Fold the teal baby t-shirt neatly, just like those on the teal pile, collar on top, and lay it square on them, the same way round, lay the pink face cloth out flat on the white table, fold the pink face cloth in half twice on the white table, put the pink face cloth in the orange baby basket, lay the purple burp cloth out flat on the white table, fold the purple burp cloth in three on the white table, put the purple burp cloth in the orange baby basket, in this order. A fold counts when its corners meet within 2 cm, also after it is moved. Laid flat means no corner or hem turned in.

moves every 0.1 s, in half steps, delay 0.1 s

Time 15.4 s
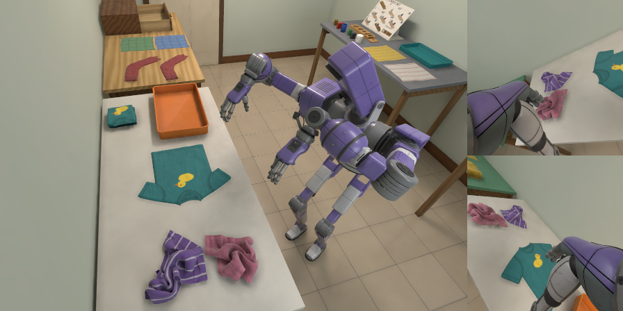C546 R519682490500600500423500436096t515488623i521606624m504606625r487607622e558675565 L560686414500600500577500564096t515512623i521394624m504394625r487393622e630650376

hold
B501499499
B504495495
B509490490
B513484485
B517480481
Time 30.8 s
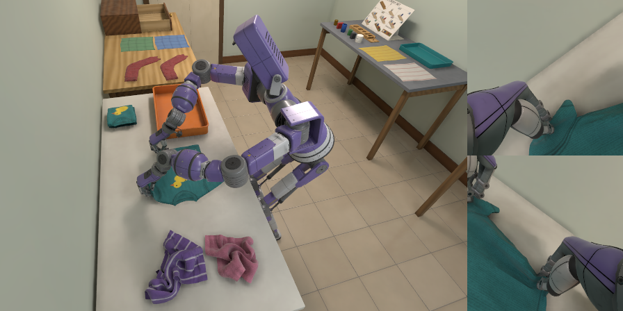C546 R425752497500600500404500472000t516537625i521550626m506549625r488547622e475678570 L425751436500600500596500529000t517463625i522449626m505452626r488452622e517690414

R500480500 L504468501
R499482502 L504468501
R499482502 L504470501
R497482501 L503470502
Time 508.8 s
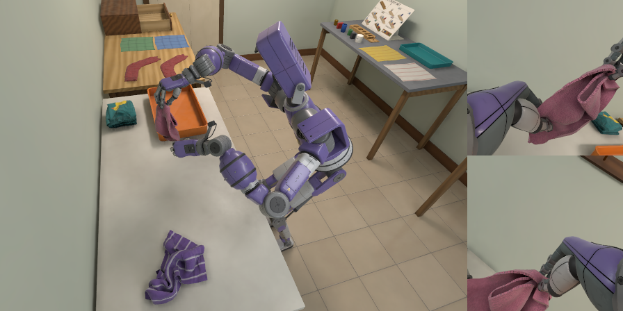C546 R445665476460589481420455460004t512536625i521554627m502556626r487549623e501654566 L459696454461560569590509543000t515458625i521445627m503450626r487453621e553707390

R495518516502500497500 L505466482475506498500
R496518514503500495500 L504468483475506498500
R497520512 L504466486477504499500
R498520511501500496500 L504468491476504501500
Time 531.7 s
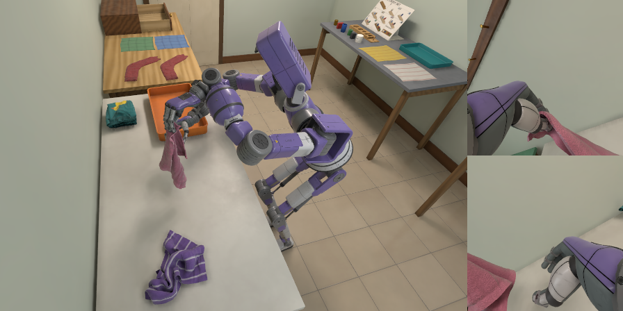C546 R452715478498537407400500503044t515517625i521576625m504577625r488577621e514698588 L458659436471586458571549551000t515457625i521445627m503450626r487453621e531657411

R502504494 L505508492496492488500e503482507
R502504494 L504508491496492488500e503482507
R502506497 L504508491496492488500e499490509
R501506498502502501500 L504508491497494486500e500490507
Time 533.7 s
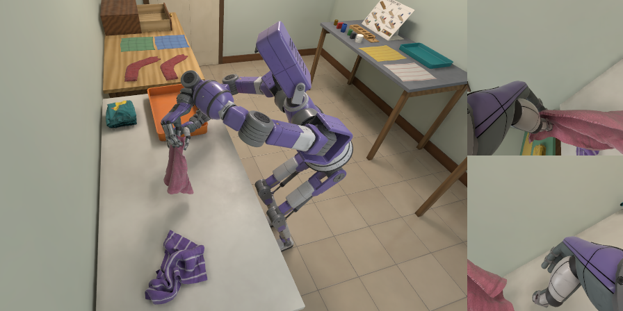C546 R454720474497538407400500503044t515517625i521576625m504577625r488577621e514704585 L464669426521582447574522563000t515457625i521445627m503450626r487453621e531645421

hold
hold
hold
hold
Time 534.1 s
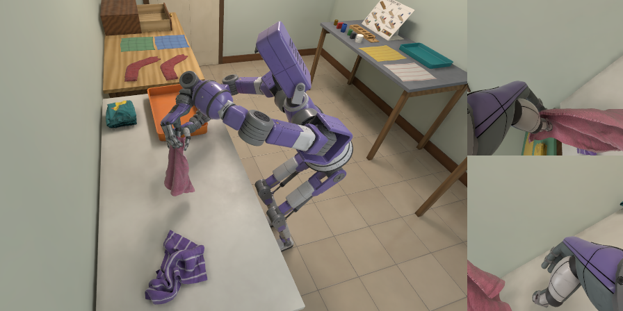C546 R454720474497538407400500503044t515517625i521576625m504577625r488577621e514704585 L465669425523581447574521564000t515457625i521445627m503450626r487453621e531644422

hold
hold
hold
hold
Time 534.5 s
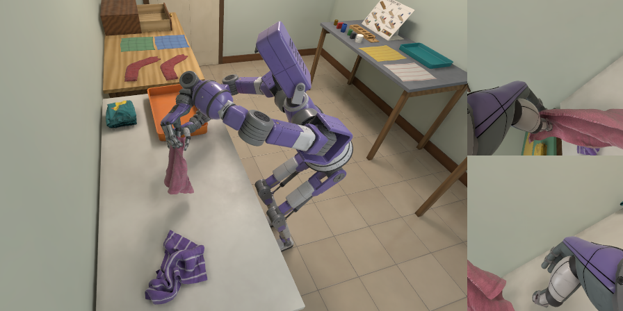C546 R454720474497538407400500503044t515517625i521576625m504577625r488577621e514704585 L465669425523581447574521563000t515457625i521445627m503450626r487453621e531644422

hold
hold
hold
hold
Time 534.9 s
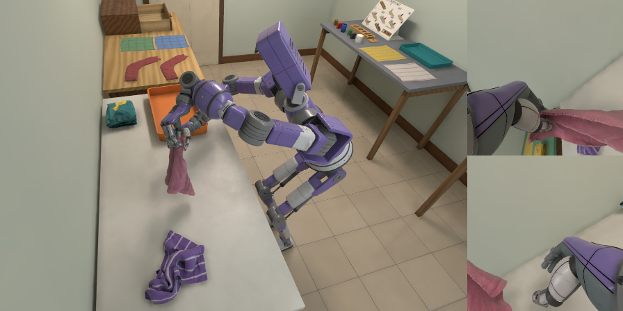C546 R454720474497538407400500503044t515517625i521576625m504577625r488577621e514704585 L465669425523581447574521563000t515457625i521445627m503450626r487453621e531644422

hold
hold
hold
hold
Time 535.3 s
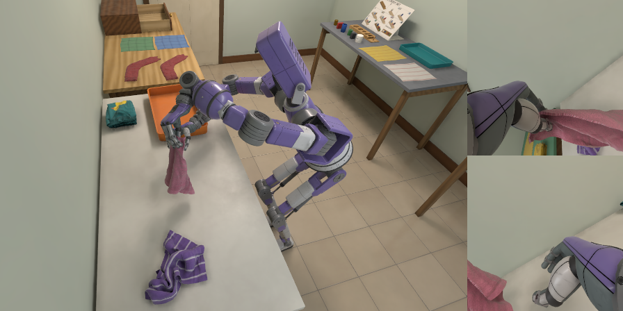C546 R454720474497538407400500503044t515517625i521576625m504577625r488577621e514704585 L465669425523581447574521563000t515457625i521445627m503450626r487453621e531644422

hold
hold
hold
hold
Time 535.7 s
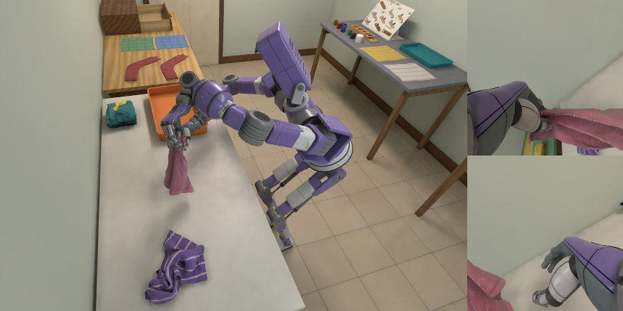C546 R454720474497538407400500503044t515517625i521576625m504577625r488577621e514704585 L465669425523581447574521563000t515457625i521445627m503450626r487453621e531644422

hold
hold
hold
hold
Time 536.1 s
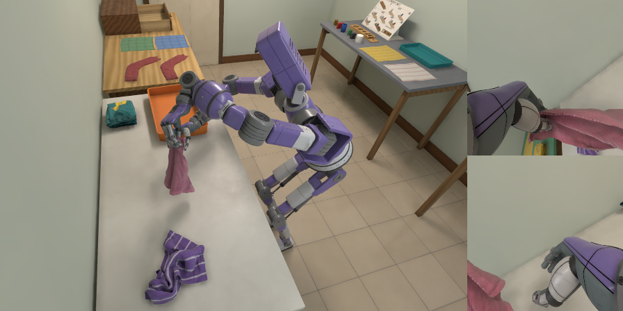C546 R454720474497538407400500503044t515517625i521576625m504577625r488577621e514704585 L465669425523581447574521563000t515457625i521445627m503450626r487453621e531644422

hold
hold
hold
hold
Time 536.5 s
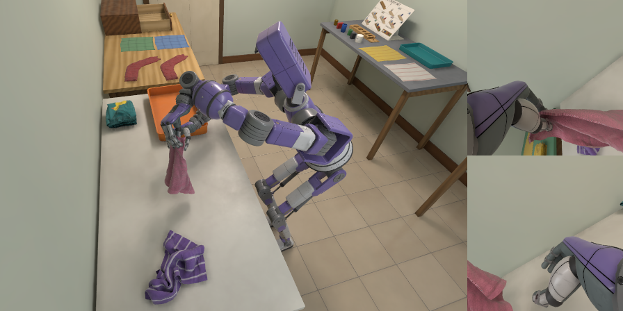C546 R454720474497538407400500503044t515517625i521576625m504577625r488577621e514704585 L465669425523581447574521563000t515457625i521445627m503450626r487453621e531644422

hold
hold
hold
R502498494500502500500t500504500i500497500m500497500r500497500
R504498486500504500500i500498500m500499500r500495500
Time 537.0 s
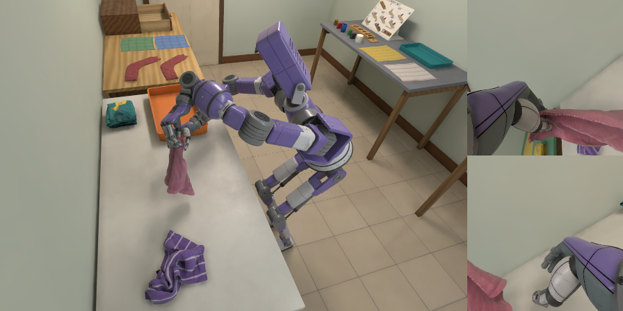C546 R454720474497538407400500503044t515517625i521576625m504577625r488577621e514704585 L465669425523581447574521563000t515457625i521445627m503450626r487453621e531644422

R508496477500508500500t501514497i500493499m500496499
R510494470500512500500t500501500i500499500m500499500e490518475
R514492464500514500500t500509498i500494499m500496499e489524466
R515490459500516500500t499496501i500500501m500499500e488530456
